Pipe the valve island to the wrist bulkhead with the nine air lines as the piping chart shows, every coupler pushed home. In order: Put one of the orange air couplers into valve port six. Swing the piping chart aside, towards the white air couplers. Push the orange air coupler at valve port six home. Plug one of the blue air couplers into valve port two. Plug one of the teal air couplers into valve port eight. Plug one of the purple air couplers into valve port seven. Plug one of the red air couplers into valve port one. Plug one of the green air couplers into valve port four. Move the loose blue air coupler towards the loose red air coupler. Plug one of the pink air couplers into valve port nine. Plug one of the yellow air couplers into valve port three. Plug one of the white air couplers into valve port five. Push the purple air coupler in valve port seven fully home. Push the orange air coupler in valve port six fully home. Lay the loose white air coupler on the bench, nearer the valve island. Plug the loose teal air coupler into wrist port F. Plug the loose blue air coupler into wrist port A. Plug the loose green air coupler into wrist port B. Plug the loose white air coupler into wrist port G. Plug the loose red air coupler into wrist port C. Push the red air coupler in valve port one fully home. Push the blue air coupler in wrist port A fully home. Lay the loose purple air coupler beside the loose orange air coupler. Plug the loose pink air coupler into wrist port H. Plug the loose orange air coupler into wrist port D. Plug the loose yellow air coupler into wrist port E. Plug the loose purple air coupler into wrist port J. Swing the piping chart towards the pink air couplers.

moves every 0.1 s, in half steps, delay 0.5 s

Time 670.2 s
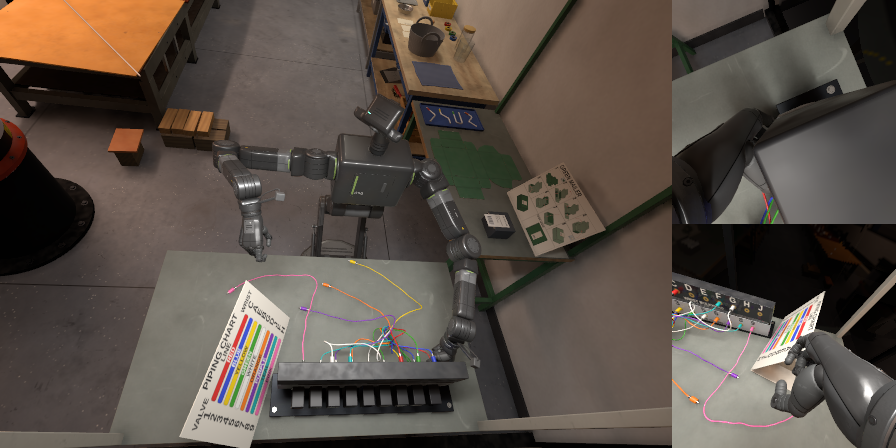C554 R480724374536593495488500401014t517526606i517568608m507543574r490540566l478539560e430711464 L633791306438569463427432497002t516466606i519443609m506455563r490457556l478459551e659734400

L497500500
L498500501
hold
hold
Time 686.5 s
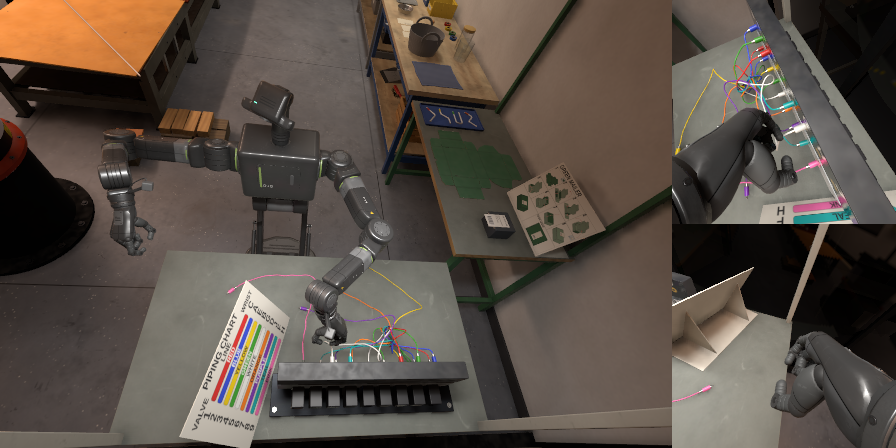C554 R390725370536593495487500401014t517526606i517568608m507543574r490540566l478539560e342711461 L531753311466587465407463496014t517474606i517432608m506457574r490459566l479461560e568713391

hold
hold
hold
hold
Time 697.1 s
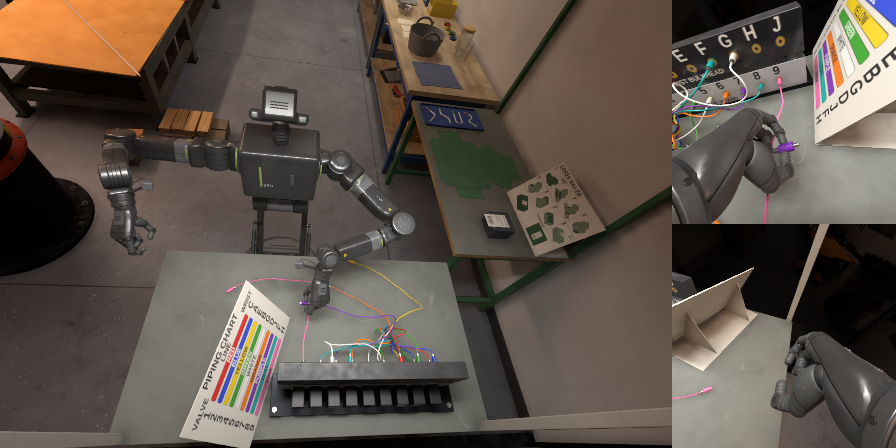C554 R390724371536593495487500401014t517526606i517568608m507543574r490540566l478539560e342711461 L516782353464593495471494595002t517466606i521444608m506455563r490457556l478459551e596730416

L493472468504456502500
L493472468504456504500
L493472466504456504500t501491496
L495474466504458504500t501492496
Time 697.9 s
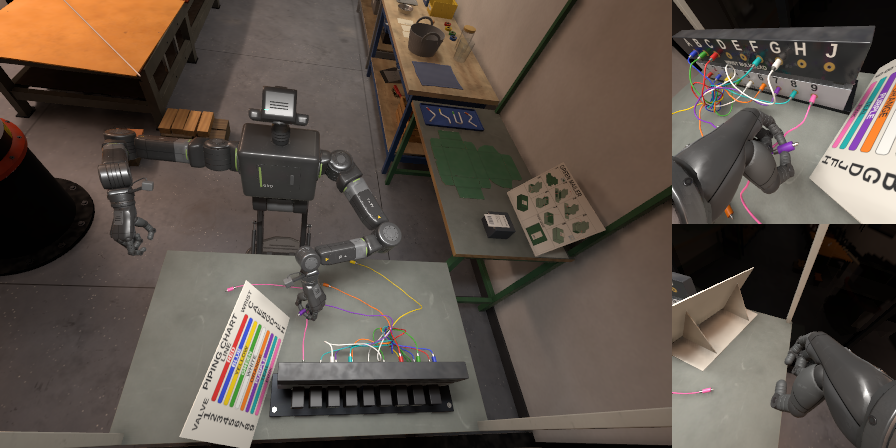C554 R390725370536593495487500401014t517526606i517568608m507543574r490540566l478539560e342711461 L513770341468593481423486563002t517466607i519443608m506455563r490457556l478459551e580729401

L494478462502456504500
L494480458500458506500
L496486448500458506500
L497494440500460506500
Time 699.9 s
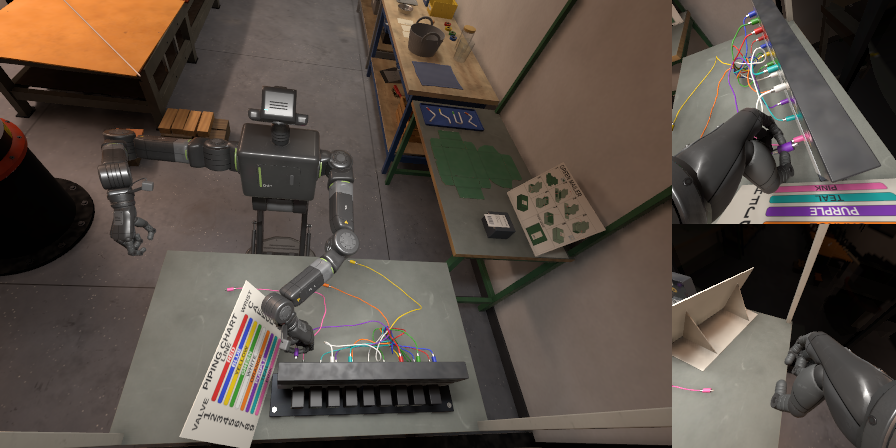C554 R390725370536593495487500401014t517526606i517568608m507543574r490540566l478539560e342711461 L510767307481591463404476490003t517466606i519443609m506454562r490457556l478458551e541723386

hold
hold
hold
hold
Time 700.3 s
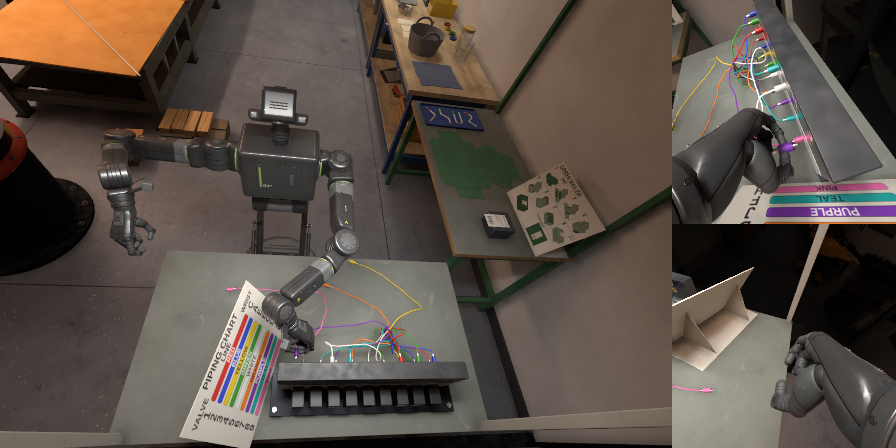C554 R390725370536593495487500401014t517526606i517568608m507543574r490540566l478539560e342711461 L510767308481591463404476490002t517466606i520443609m506454562r490457556l478458551e541723386

hold
hold
hold
hold
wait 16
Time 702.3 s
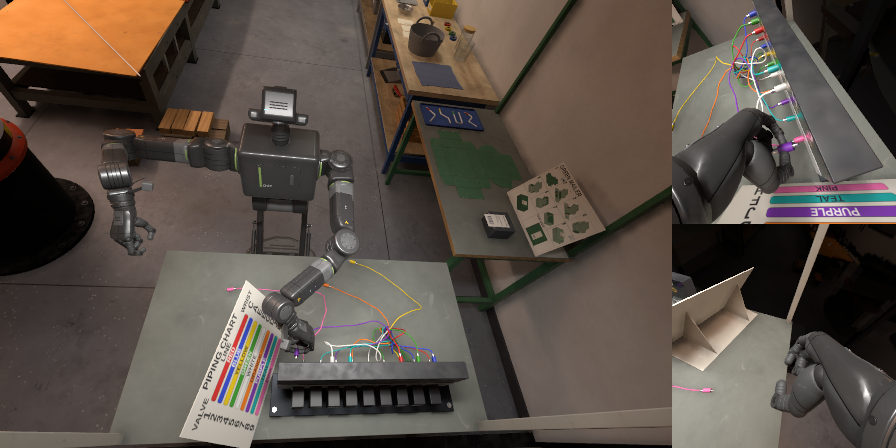C554 R390725370536593495487500401014t517526606i517568608m507543574r490540566l478539560e342711461 L510767308481591463404476490002t517466606i520443609m506454562r490457556l478458551e541723386

hold
Lt502493497i500510494m500500501
hold
hold
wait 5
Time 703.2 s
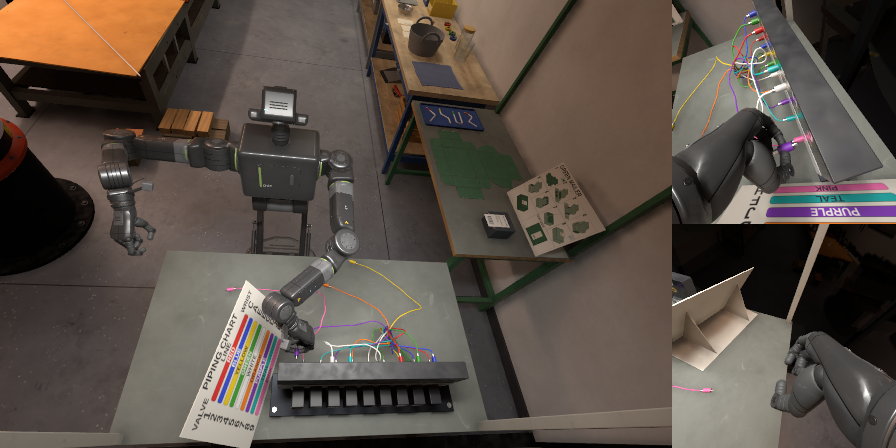C554 R390725370536593495487500401014t517526606i517568608m507543574r490540566l478539560e342711461 L510767308481591463404476490003t517466607i518443608m506454563r490457556l478458551e541723386

hold
hold
hold
hold
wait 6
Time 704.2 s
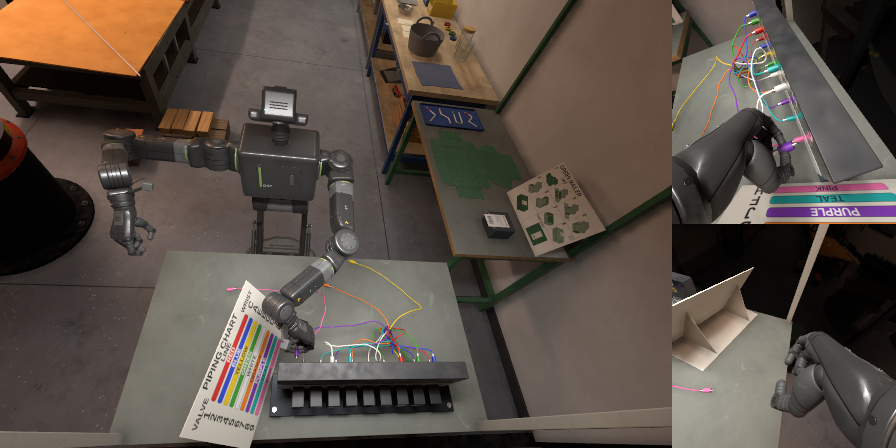C554 R390725370536593495487500401014t517526606i517568608m507543574r490540566l478539560e342711461 L510767308481591463404476490003t517467607i518443608m506454563r490457556l478458551e541723386

hold
L502496496502500500500
L502496490
L501494486502498500500
L503496486
L502496488
L504496488500500500500
L502496488
L502496488
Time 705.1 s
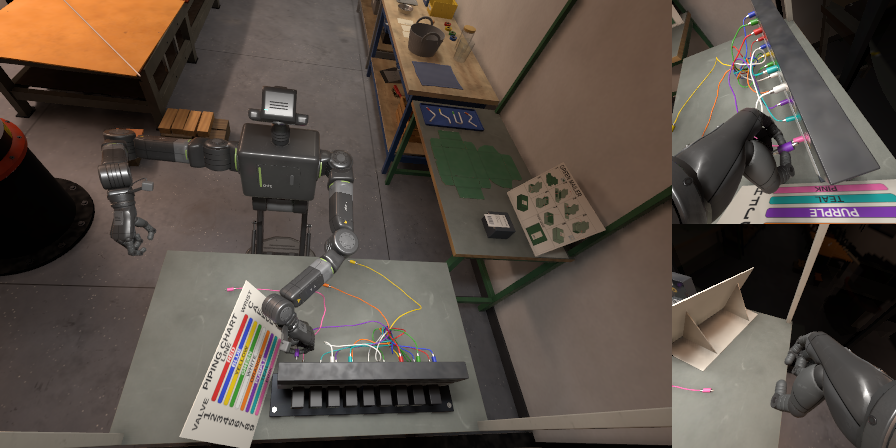C554 R390725370536593495487500401014t517526606i517568608m507543574r490540566l478539560e342711461 L510767307481591464404476490003t517467607i518443608m506454563r490457556l478458551e540723386

L501496486500496500500t501491496i502510494
L499494484500492500500t502490495i503512493e456474500
L497494484500488500500t502488494i503513492
L499492486498488500500t503487494i503514491
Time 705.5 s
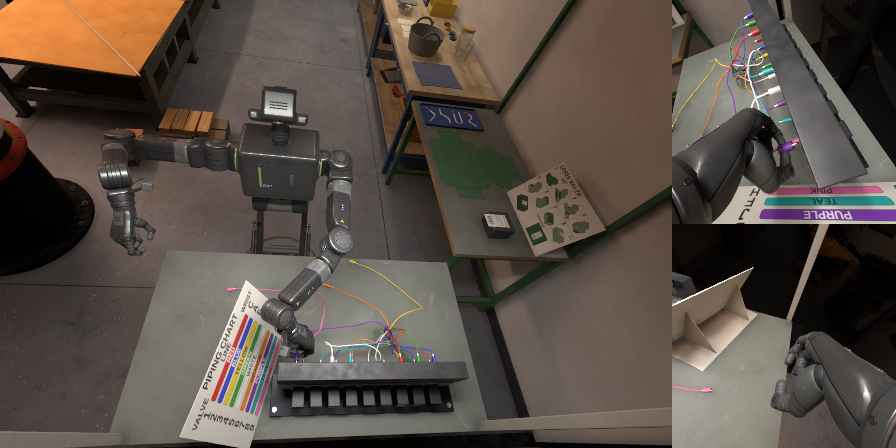C554 R390725370536593495487500401014t517526606i517568608m507543574r490540566l478539560e342711461 L511767304481592465404476489003t517467607i518443608m506454563r490457556l478458551e536721385

L500494492t504486493i504516489
L506494494500496500500t505485493i504517488
L508496494500498500500t505485493
L506498494
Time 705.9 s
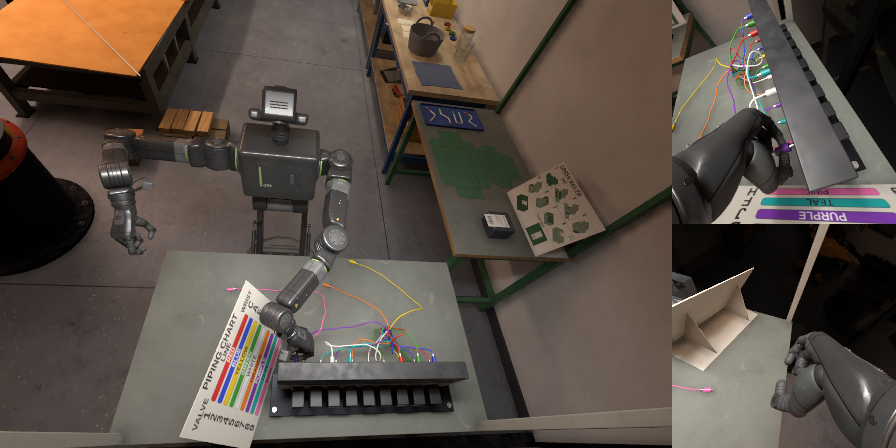C554 R390724371536593495487499401014t517526606i517568608m507543574r490540566l478539560e342711461 L510766302482592465404476486002t515466606i518443608m506454563r490457556l478458551e530719385

L506500494
L504500494
hold
L502496494
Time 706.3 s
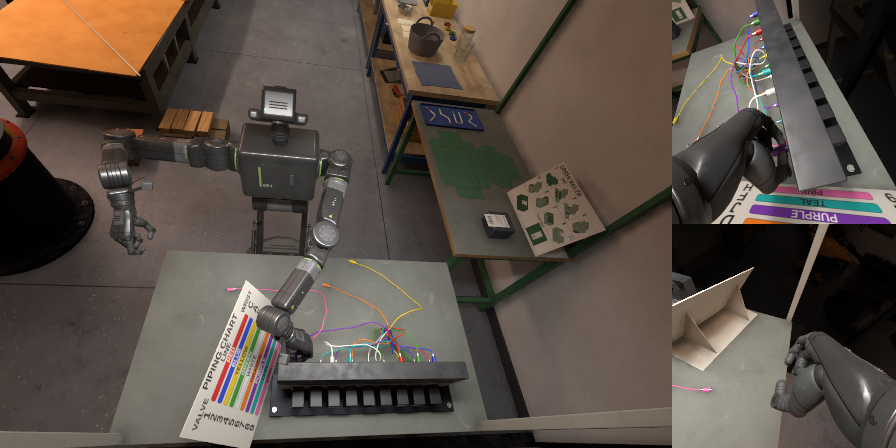C554 R390724371536593495487500401014t517526606i517568608m507543574r490540566l478539560e342711461 L510766300484592464405476481001t514465605i518443608m506454563r490457556l478458551e523716386

hold
hold
hold
Lt508486494
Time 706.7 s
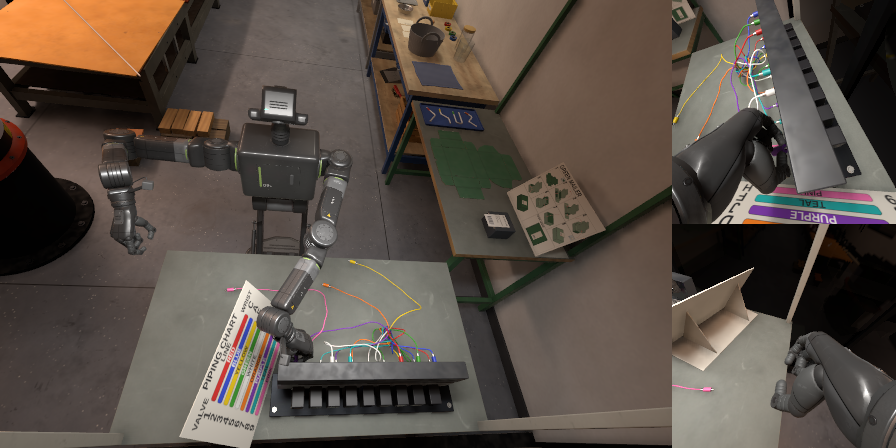C554 R390724371536593495487499401014t517526606i517568608m507543574r490540566l478539560e342711461 L510766300484592464405476480001t512465605i518443608m506454563r490457556l478458551e521716386

hold
hold
L506498494
L508498490
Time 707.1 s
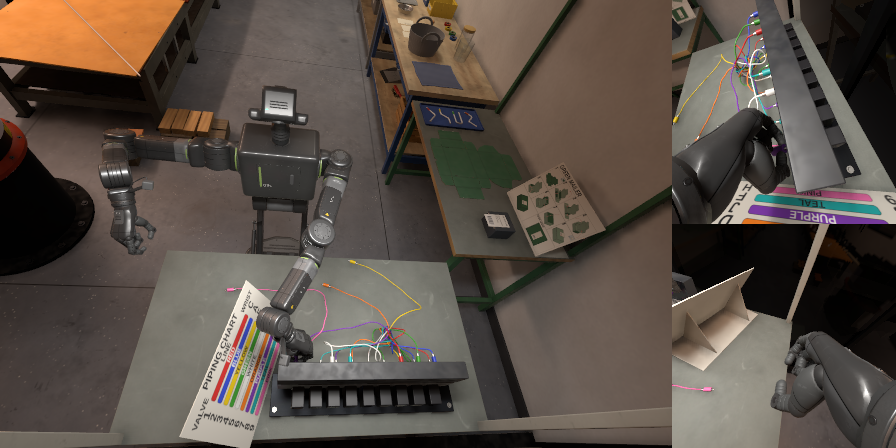C554 R390724371536593495487499401014t517526606i517568608m507543574r490540566l478539560e342711461 L510766300484592464405476480000t512464605i518443608m506454563r490457556l478458551e519715386

hold
L508496490e466488509
L508498494e486494503
Lt510486494e504498500
hold
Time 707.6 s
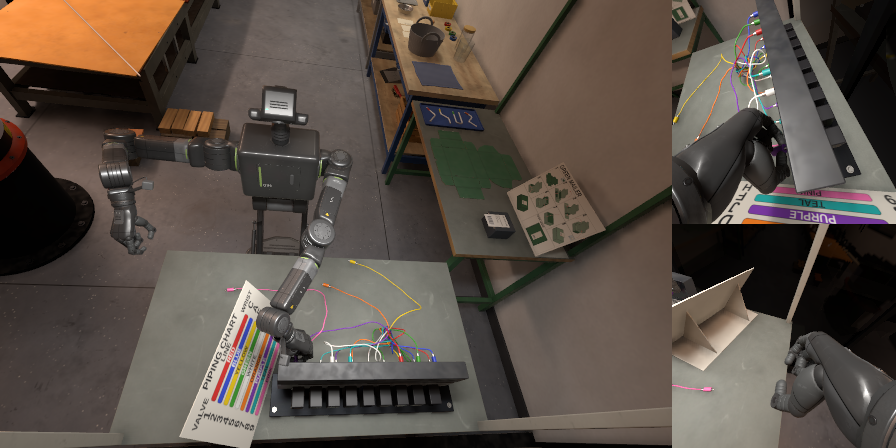C554 R390724371536593495487499401014t517526606i517568608m507543574r490540566l478539560e342711461 L510766300484592464405476480000t512464605i518443608m506454563r490457556l478458551e519715386

hold
hold
hold
hold
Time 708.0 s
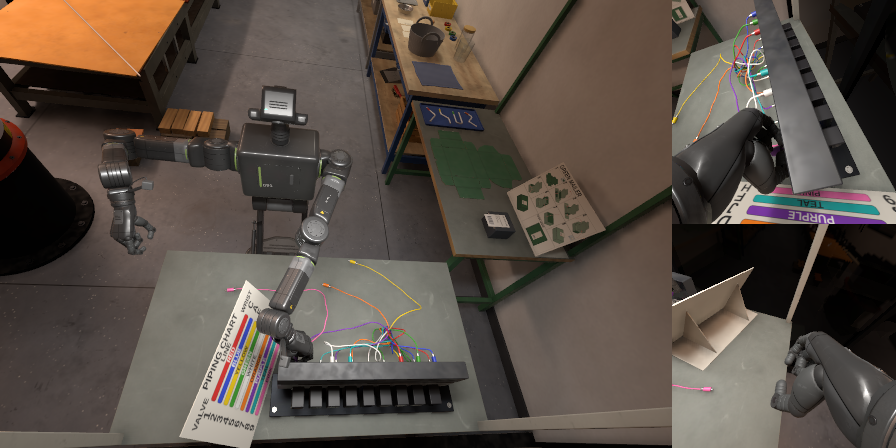C554 R390724371536593495487499401014t517526606i517568608m507543574r490540566l478539560e342711461 L510766299484592464405476480000t511464605i518443608m506454563r490457556l478458551e514714387

L506498498
L506498502
L506500504500502500500
L506500506500504500500
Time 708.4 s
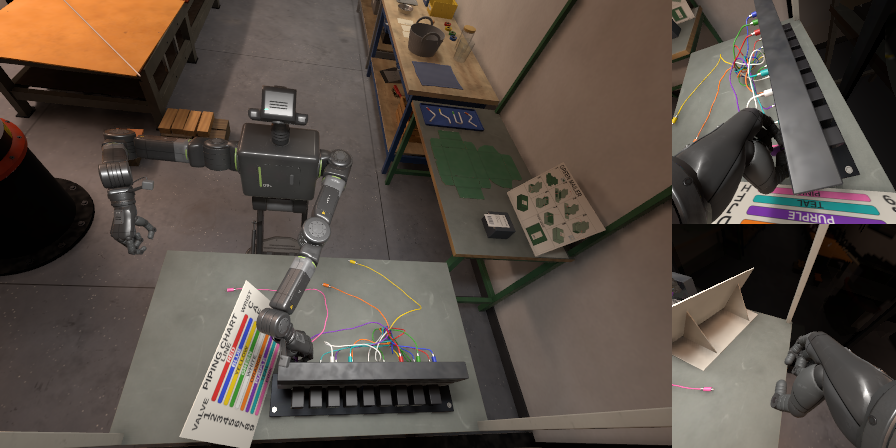C554 R390724371536593495487499401014t517526606i517568608m507543574r490540566l478539560e342711461 L510766299484592464405476480000t512464605i518443608m506454563r490457556l478458551e516714387

hold
hold
hold
hold
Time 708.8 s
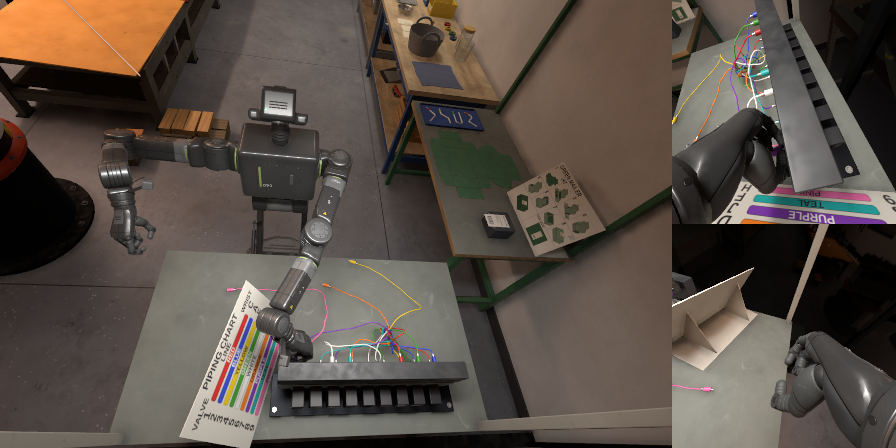C554 R390724371536593495487499401014t517526606i517568608m507543574r490540566l478539560e342711461 L510766299484592463405476480001t513465605i518443608m506454563r490457556l478458551e519715386

L506500506500508502500
L507500512500514502500
L507500512502512500500
Lt503489496i503513491
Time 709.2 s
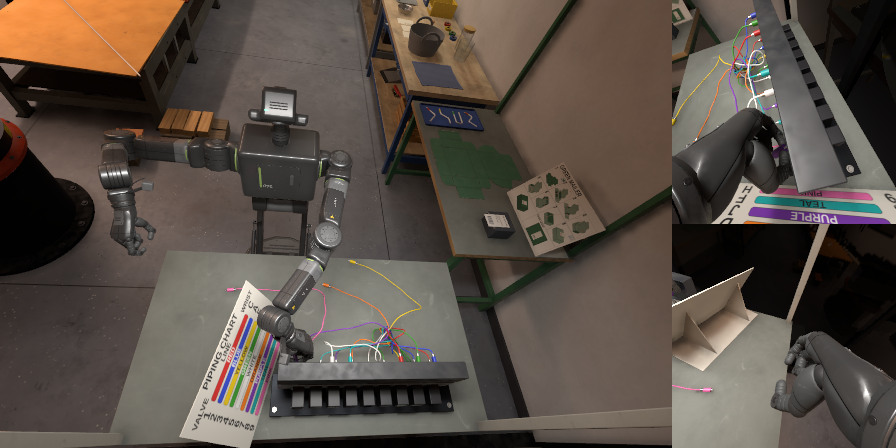C554 R390725370536593495487500401014t517526606i517568608m507543574r490540566l478539560e342711461 L510766300484592463405476482002t516465606i518443608m506454563r490457556l478458551e526716385

Lt503490497i503512492m500500499
Lt501493498i502509495
hold
hold
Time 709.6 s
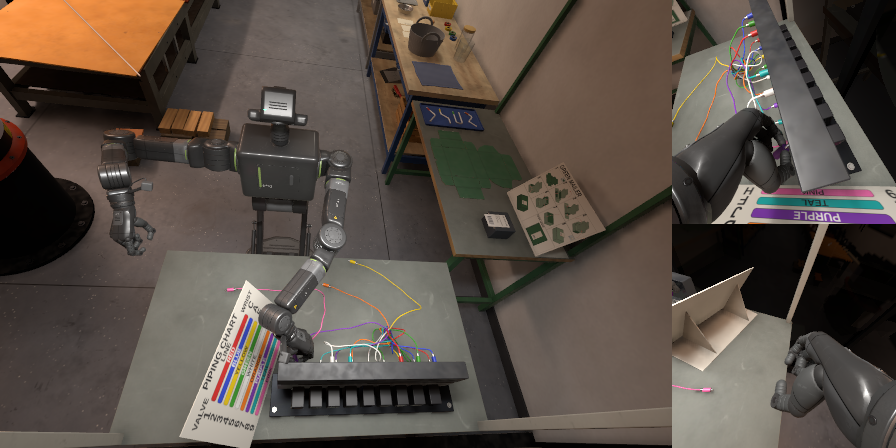C554 R390725370536593495487500401014t517526606i517568608m507543574r490540566l478539560e342711461 L511766301482592464404476487002t518466606i518444608m506454563r490457556l478458551e531717385

Lt501491496
hold
L502498506
L501498512
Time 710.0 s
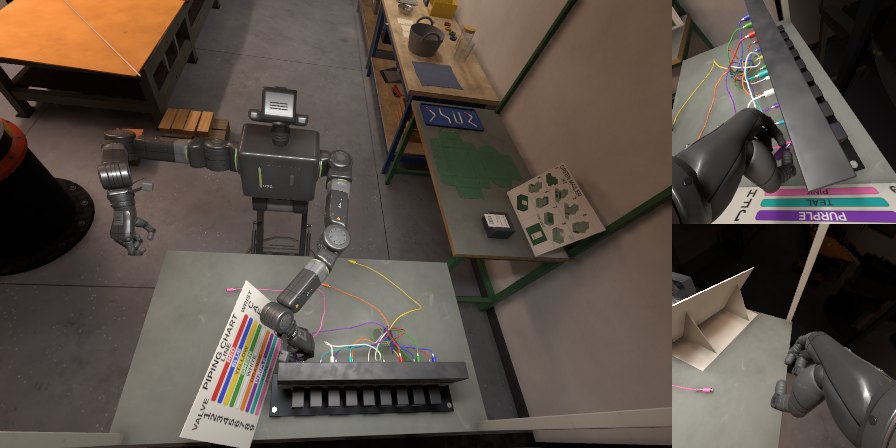C554 R390725370536593495487500401014t517526606i517568608m507543574r490540566l478539560e342711461 L511766302481592465404476489003t519467608i519444608m506454562r490457556l478458551e533717385

L501498520
L501498528
L501498532
L501500534
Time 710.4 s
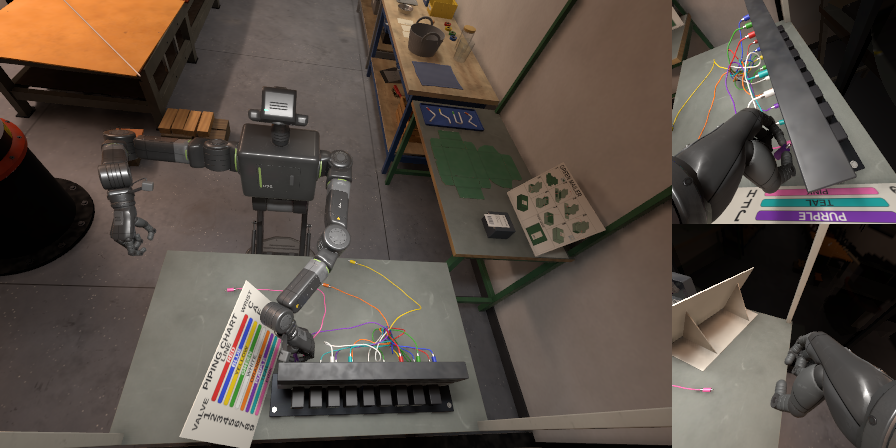C554 R390725370536593495487500401014t517526606i517568608m507543574r490540566l478539560e342711461 L511766302481592465404476489003t519467608i519444608m506454562r490457556l478458551e533717385

L501498528
L501498516
hold
hold
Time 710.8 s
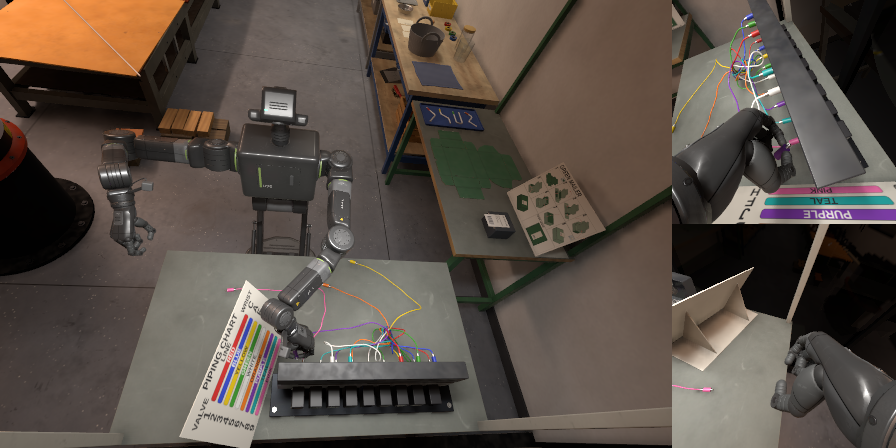C554 R390725370536593495487500401014t517526606i517568608m507543574r490540566l478539560e342711461 L511766305481592465404476489003t519467607i519444608m506454562r490457556l478458551e537718385

L502498502
hold
Lt500491496m500500501
hold
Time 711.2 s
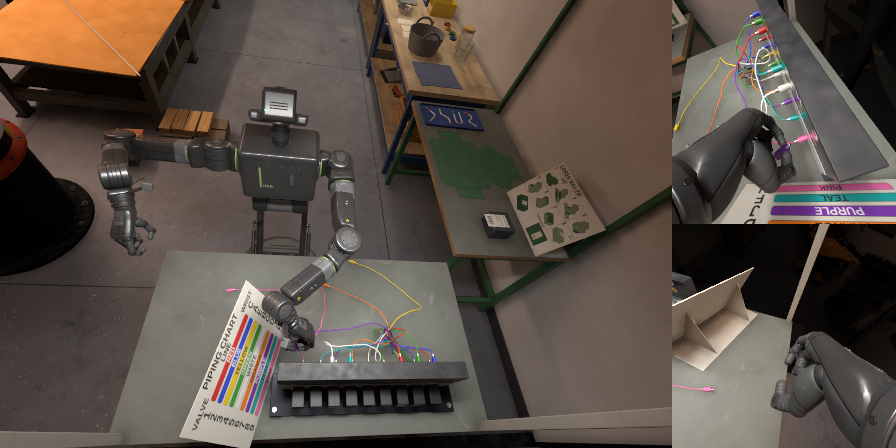C554 R390725370536593495487500401014t517526606i517568608m507543574r490540566l478539560e342711461 L510766310481592465404476489003t519467607i519444608m506454562r490457556l478458551e543720385

hold
hold
hold
hold
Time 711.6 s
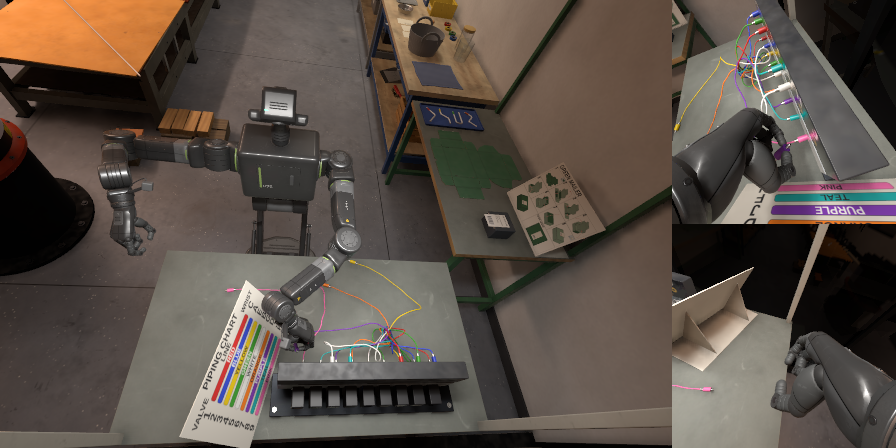C554 R390725370536593495487500401014t517526606i517568608m507543574r490540566l478539560e342711461 L510766310481592465404476489003t519467607i519444608m506454562r490457556l478458551e542720385

hold
hold
hold
hold
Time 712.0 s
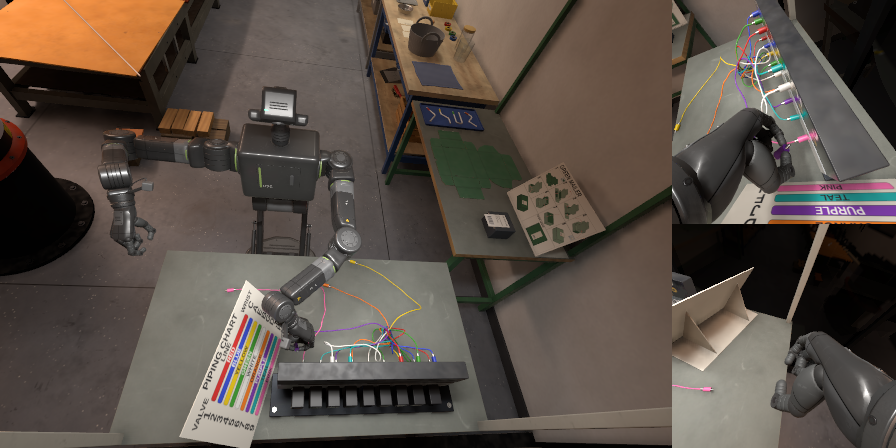C554 R390725370536593495487500401014t517526606i517568608m507543574r490540566l478539560e342711461 L510766310481592465404476489003t518467607i519444608m506454563r490457556l478458551e543720385

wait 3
L502474504498510498500
L502456508498520496500
L503458526498530494500
L502484550498536492500
L501508570498540492500
L501526580498540492500t501489494i501510494
L498534586498540492500t501488493i501512493
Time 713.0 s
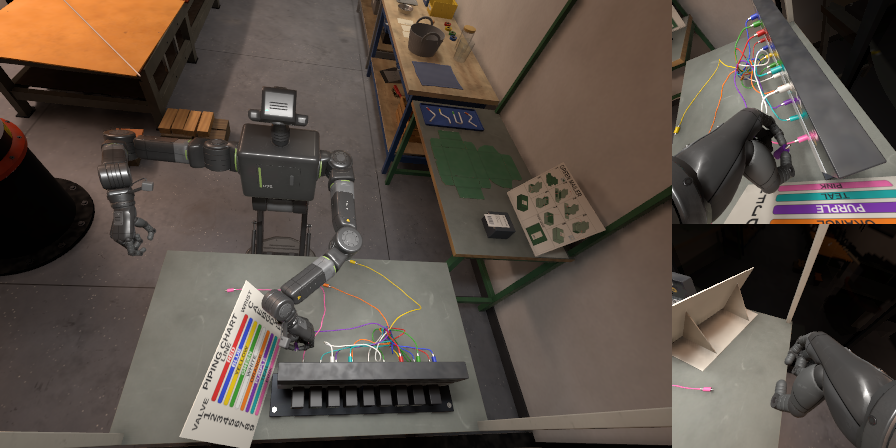C554 R390725370536593495487500401014t517526606i517568608m507543574r490540566l478539560e342711461 L510764310481592466403477493003t517467607i519444608m506454563r490457556l478458551e543720385

L498540590496540492500t502486493i503513492
L498540592496540492500t502485493i501514491e565520531
L498544592496540492500t504484492i499515490e557518530
L498544590496540494500t504484491i503517488e551516530
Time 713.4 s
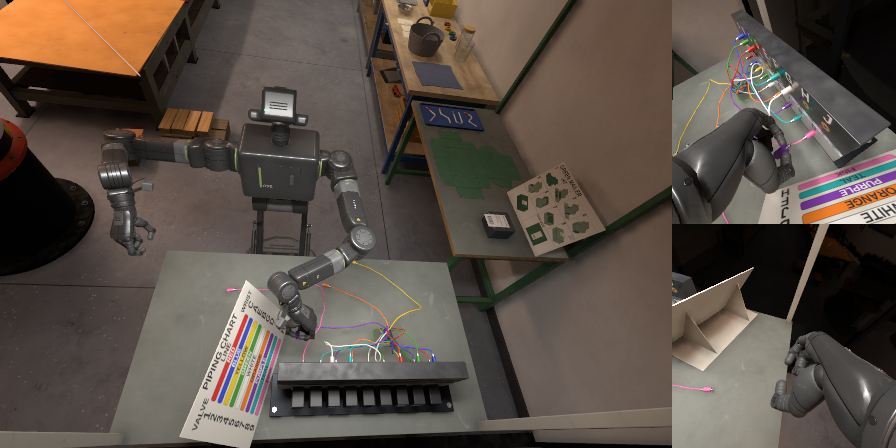C554 R390725370536593495487500401014t517526606i517568608m507543574r490540566l478539560e342711461 L510762320478593469403482517003t517467607i519444608m506454563r490457556l478458551e555720387

L498546586494540494500
L499550578494540494500
L497560572494540494500t503485493i504515490
L498574552494536496500t503484492i504516489
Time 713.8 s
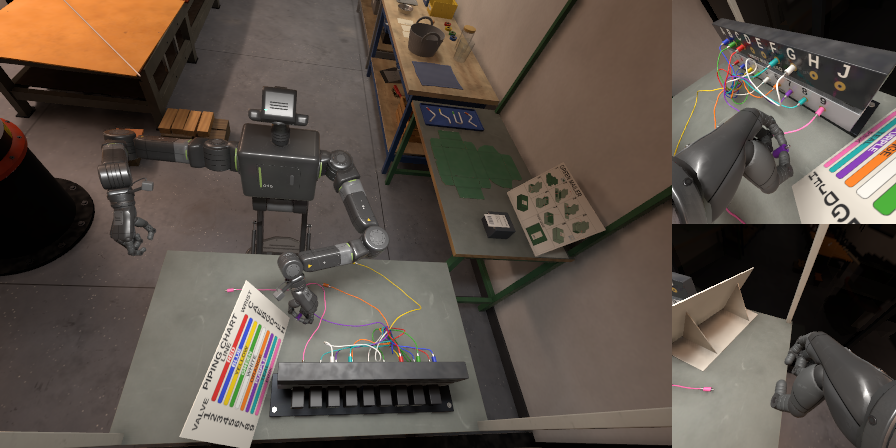C554 R390725370536593495487500401014t517526606i517568608m507543574r490540566l478539560e342711461 L509769337476593473410489543002t516466606i519444609m506454563r490457556l478458551e568725393

L501586532494534496500t502485493i503515490e525530527
L501584514496526498500t502487494i503514491e515526521
L502572504498518500500t503486493i503515490e509524516
L502550500498508500500t503484492i503516489e502522510
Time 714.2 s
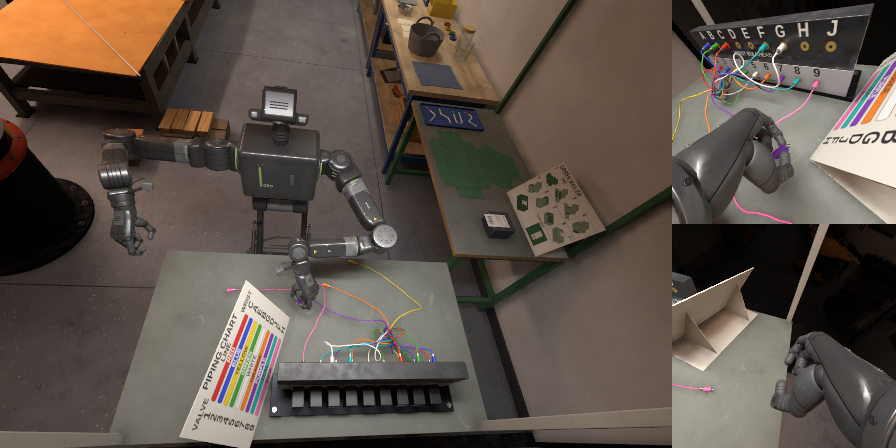C554 R390725371536593495487500401014t517526606i517568608m507543574r490540566l478539560e342711461 L509779354473593476425495566002t517466606i518444609m506454563r490457556l478458551e578729399

L504538500t503485492i503515489e498516506
L502524500t502490496i502511493m500500499
L502516500t502493497i502509494
L502510500t501492497i501510494
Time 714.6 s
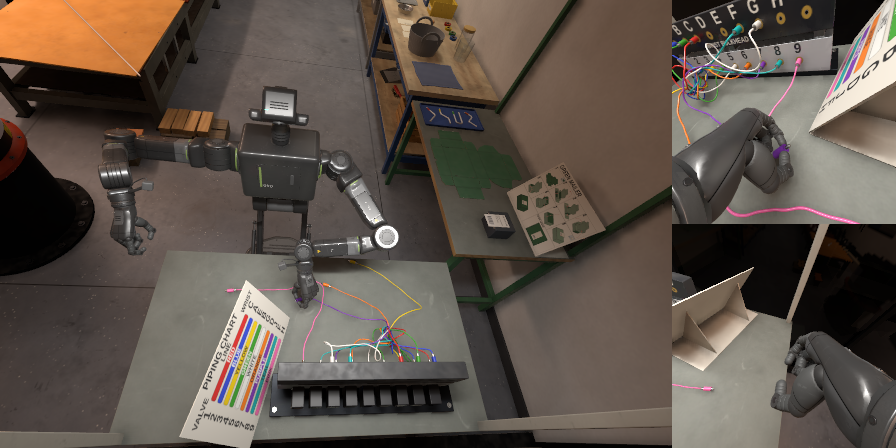C554 R390724371536593495487500401014t517526606i517568608m507543574r490540566l478539560e342711461 L508795360471593479440499580002t516466606i519444609m506454563r490457556l478458551e583735404

Lt502490495i501511493
Lt502488494i502513492m500500501
Lt502486493i501514491
Lt502491496i498510494
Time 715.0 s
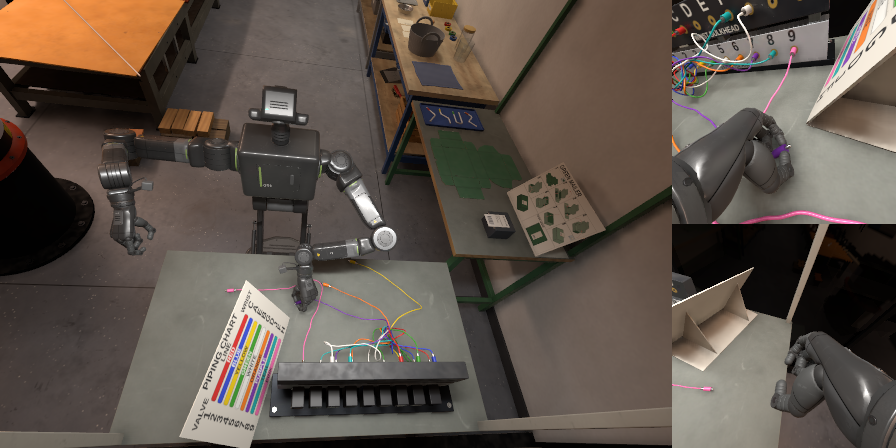C554 R390724371536593495487500401014t517526606i517568608m507543574r490540566l478539560e342711461 L508802360471593479442500581002t517466606i520444609m506454562r490457556l478458551e583738406

Lt503493497i500509495
hold
L500500500
hold
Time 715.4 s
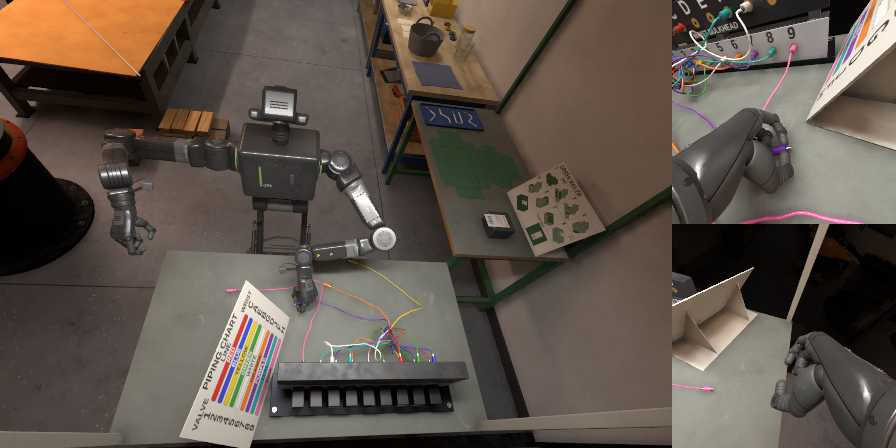C554 R390725371536593495487500401014t517526606i517568608m507543574r490540566l478539560e342711461 L508803360471593479442500581002t516466606i522444608m506454562r490457556l478458551e582739406

hold
hold
hold
Lt501496498i500505497
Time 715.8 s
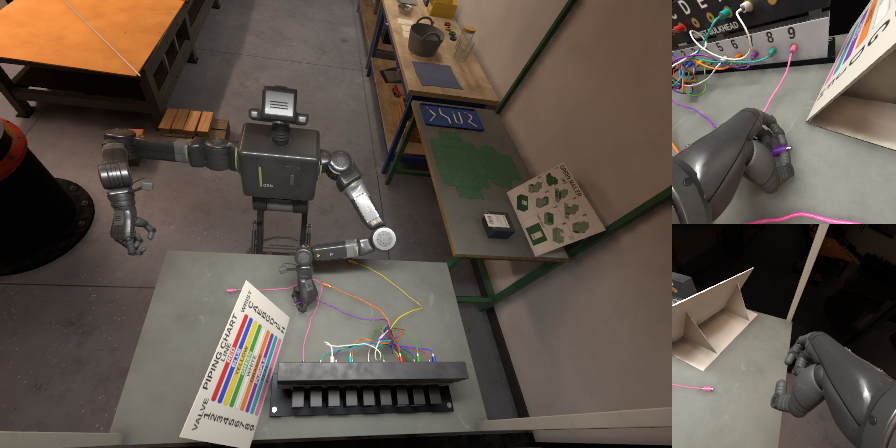C554 R390724371536593495487500401014t517526606i517568608m507543574r490540566l478539560e342711461 L508803360471593479442500581002t517466607i520444608m506454563r490457556l478458551e582739406

Lt499500500i500501500
Lt500501500i500499500
Lt500502500i500499500
Lt500503500i500498499
Lt500503501i500498500
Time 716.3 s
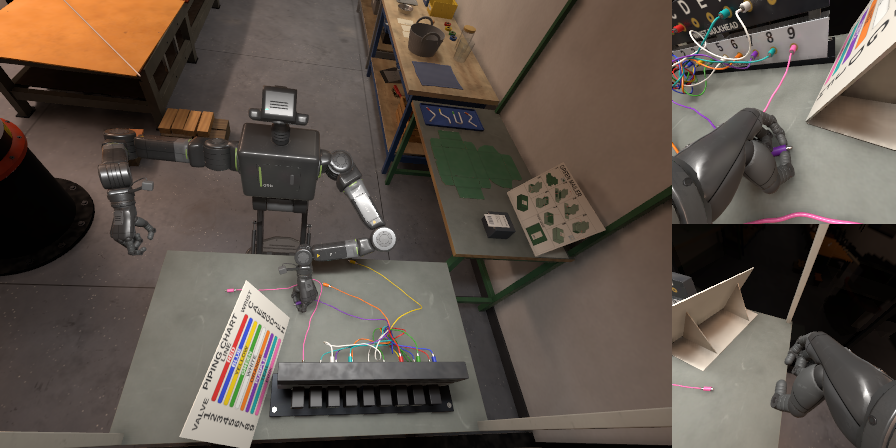C554 R390725371536593495487500401014t517526606i517568608m507543574r490540566l478539560e342711461 L508803360471593479442500581002t517466607i521444608m506454563r490457556l478458551e582739406

Lt500508501i499490499m500501504r500501504l501502502
Lt500506500i498491499m500502507l500501503
Lt500502499m500502507r500502507l500501504
Li498499500m500500506l501503504
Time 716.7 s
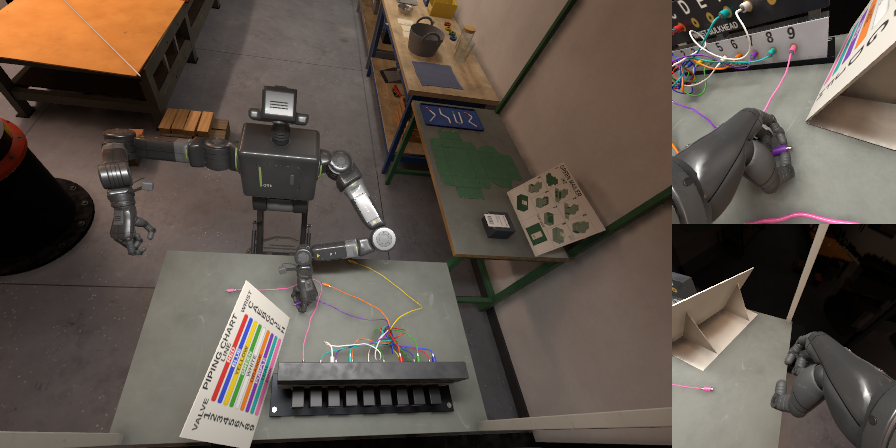C554 R390725371536593495487500401014t517526606i517568608m507543574r490540566l478539560e342711461 L508803360471593479442500581005t517468607i520442609m506454563r490457556l478458551e582739406

Lm500500504r500500503l501502504
Lm500500503r500500502l501501504
L502494500r500500502
L502488500500502500500
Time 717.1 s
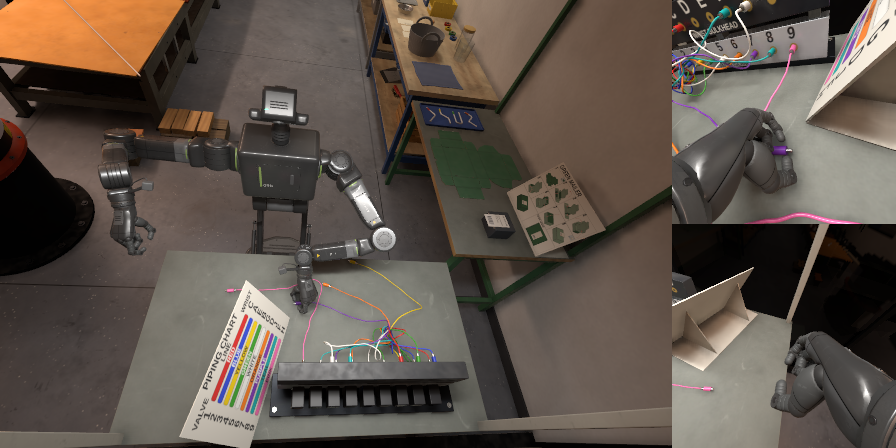C554 R390725371536593495487500401014t517526606i517568608m507543574r490540566l478539560e342711461 L508803360470593479442500581016t517475608i519434608m506456567r490458559l478459553e582739406

L508472502r500500501
L518454509
L529444517
L537452526e537468520
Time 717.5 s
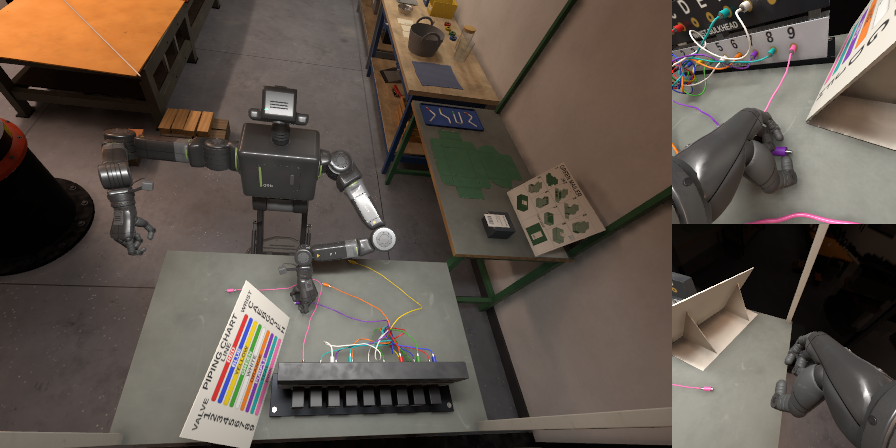C554 R390725371536593495487500401014t517526606i517568608m507543574r490540566l478539560e342711461 L508803359470593479442500581015t517474607i518432608m506457573r490459564l478461558e582739406

L533468523
L519486513
L506496502
hold
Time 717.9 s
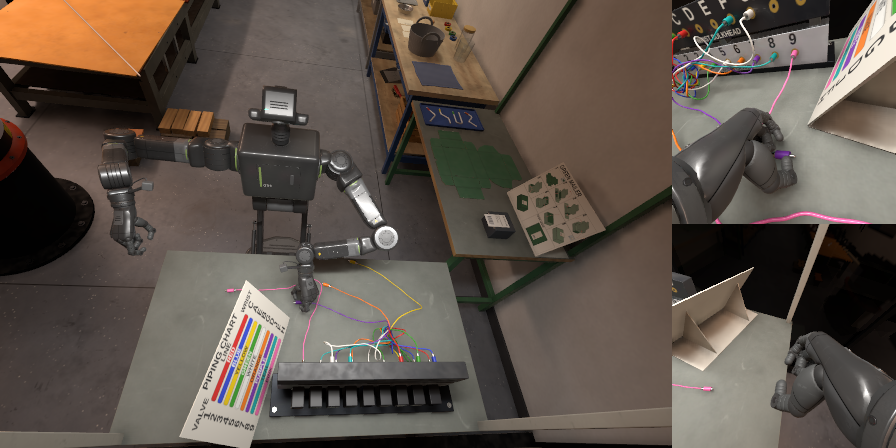C554 R390725370536593495487500401014t517526606i517568608m507543574r490540566l478539560e342711461 L509799360470593479442500582015t517474607i517432608m506457574r490459566l479461559e584737407

hold
hold
L502484500500508500500
L502468500500518500500
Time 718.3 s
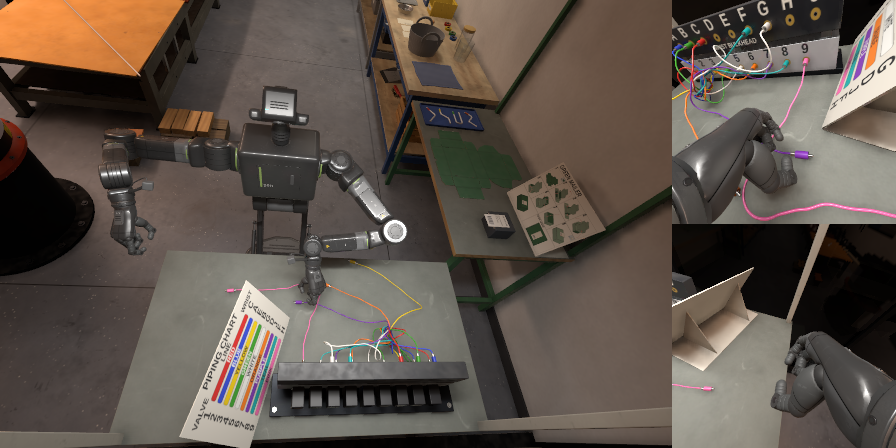C554 R390724371536593495487500401014t517526606i517568608m507543574r490540566l478539560e342711461 L515792364470593479442500582015t517474607i517432608m506457574r490459566l479461559e590732410

L504450498500528500500
L508448496500532500500
L518458493500534500500
L526478489500536500500
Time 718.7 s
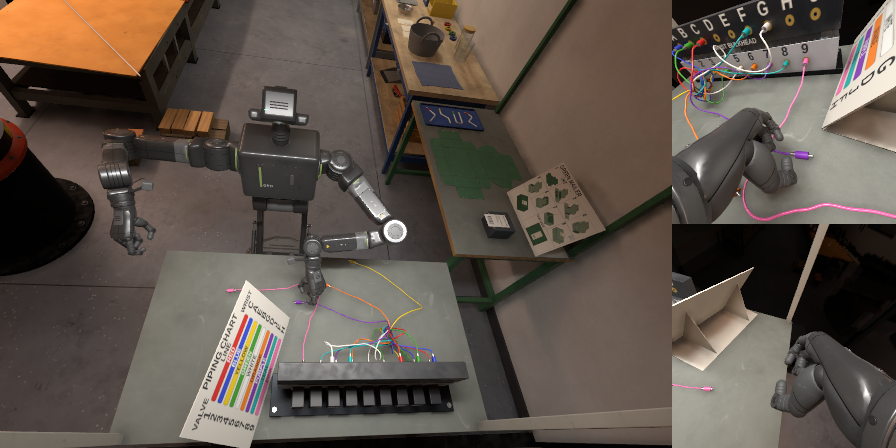C554 R390725370536593495487500401014t517526606i517568608m507543574r490540566l478539560e342711461 L515792364470593479442500582015t517474607i517432608m506457574r490459566l479461559e590732410

L524514489500536500500e532480537
L516546493500534500500
L508558496500528500500
L504548498500520500500
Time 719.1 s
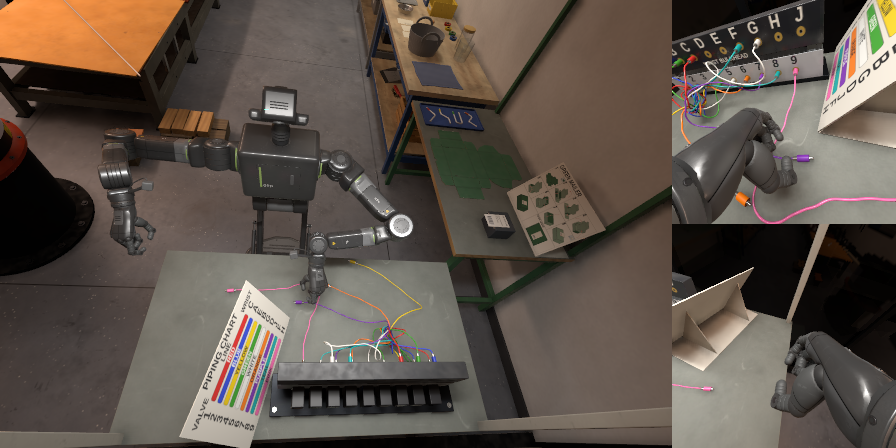C554 R390725371536593495487500401014t517526606i517568608m507543574r490540566l478539560e342711461 L515784364468593484456500590015t517474607i517432608m506457574r490459566l479461559e595727413

L502528500500512500500
L502512500
hold
hold
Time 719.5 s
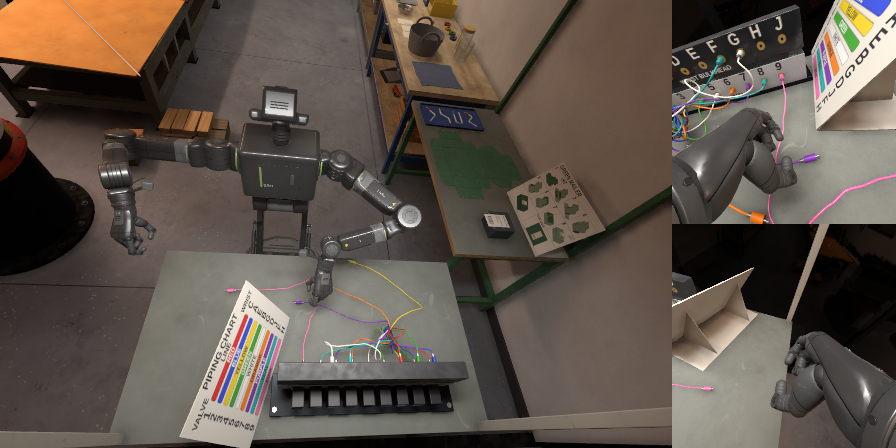C554 R390724371536593495487500401014t517526606i517568608m507543574r490540566l478539560e342711461 L519785362465593492479500598015t517474607i517432608m506457574r490459566l479461559e602723420

hold
L488510499
L472520499500500502500
L460532498
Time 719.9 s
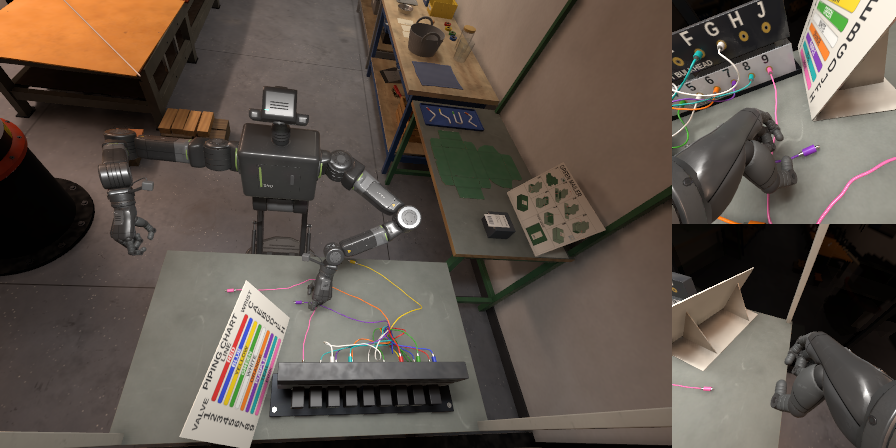C554 R390724371536593495487500401014t517526606i517568608m507543574r490540566l478539560e342711461 L519792362465594496489500599015t517474607i517432608m506457574r490459566l479461559e602725421

L462536496
L474538497
L488534498500500500500e485516487
L498524500
L502516502
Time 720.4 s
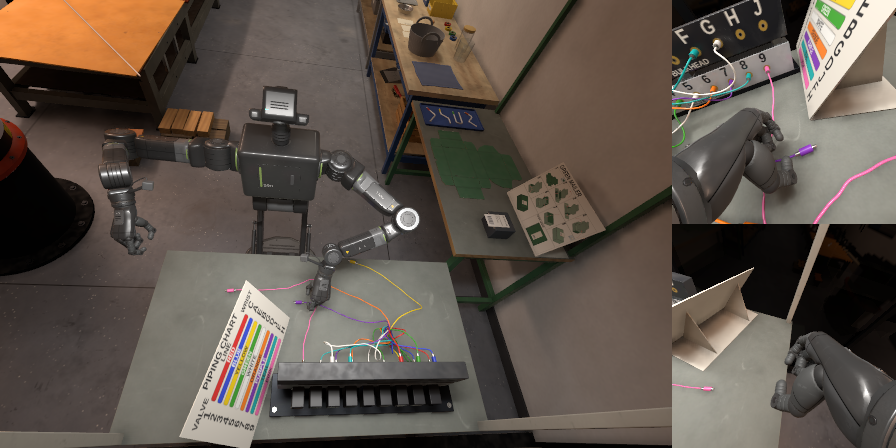C554 R390724371536593495487499401014t517526606i517568608m507543574r490540566l478539560e342711461 L516794362465593496489500599015t517474607i517432608m506457574r490459566l479461559e600727420

L502508502
hold
hold
hold
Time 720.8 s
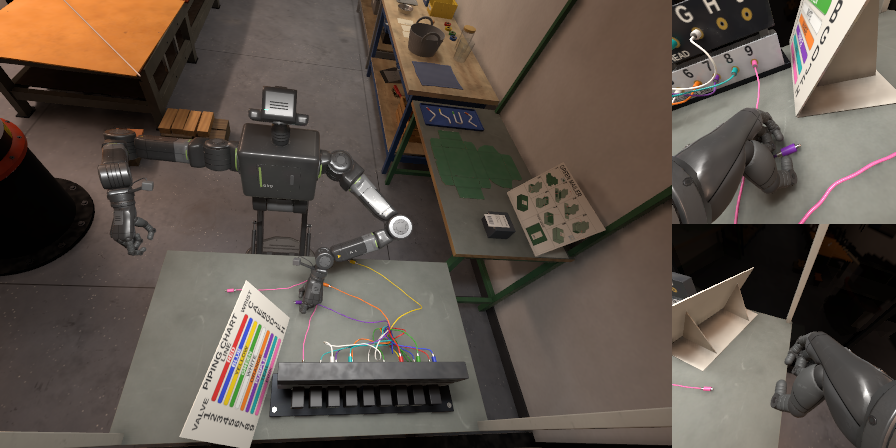C554 R390725370536593495487500401014t517526606i517568608m507543574r490540566l478539560e342711461 L511801362464593496489500599015t517474607i517432608m506457574r490459566l479461559e596732416

L500500500
hold
L502502500
L502504500
hold
L502498500
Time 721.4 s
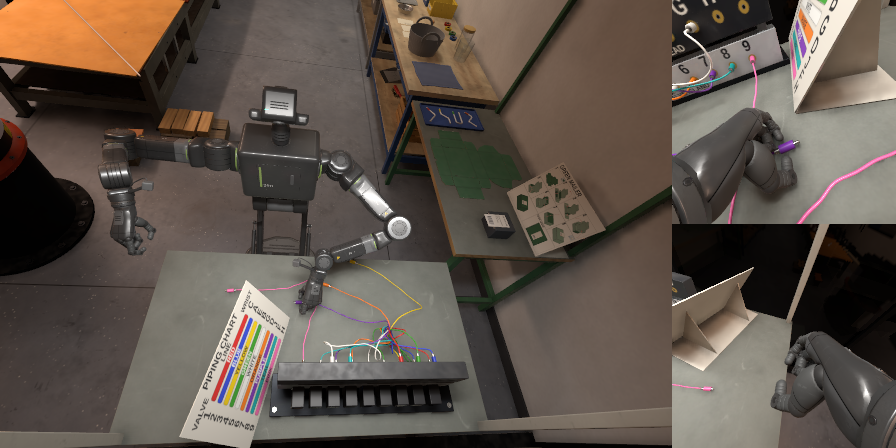C554 R390725371536593495487500401014t517526606i517568608m507543574r490540566l478539560e342711461 L511803362464593496489500599015t517474607i517432608m506457574r490459566l479461559e595733415

hold
hold
hold
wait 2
L502500500t500497500i500503500
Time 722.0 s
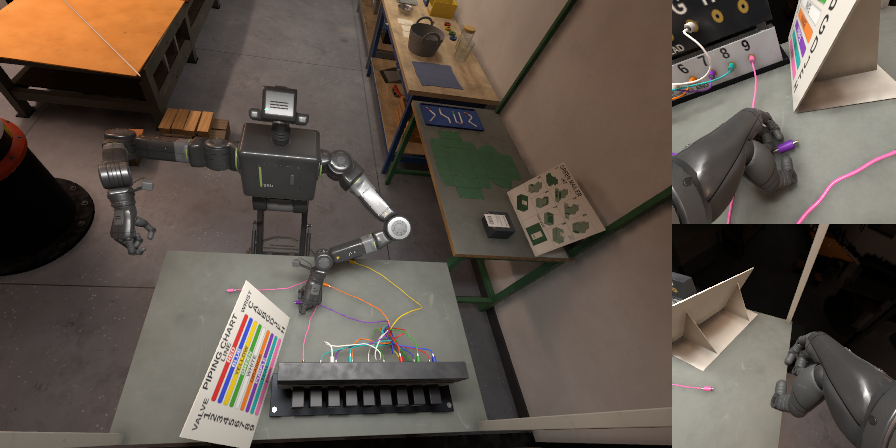C554 R390724371536593495487500401014t517526606i517568608m507543574r490540566l478539560e342711461 L511804362464593496489500599014t517474606i517432608m506457574r490459566l479461559e595733415

Lt500495500i500505500
Li500505500
Li501505500
Li501505500
Lt500498500i500505500
Lt500497500i500505500
